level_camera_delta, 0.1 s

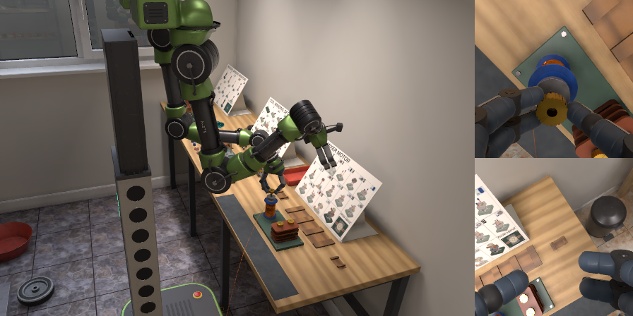R 328 621 1165, 50 87 2, -8 7 -99, 38, tips 0 -28 129, 12 27 131, -12 27 131. L 175 915 1448, 0 100 0, 91 0 -42, 18, tips 0 18 146, 12 -17 147, -12 -17 146. Base. Camera 1074, 1 47 88, 100 -3 0

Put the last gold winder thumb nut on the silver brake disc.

R500500500500500500501t500500500i500500500m500500500 L500503499500500500485t500493498i500509497m500506498 B500500500
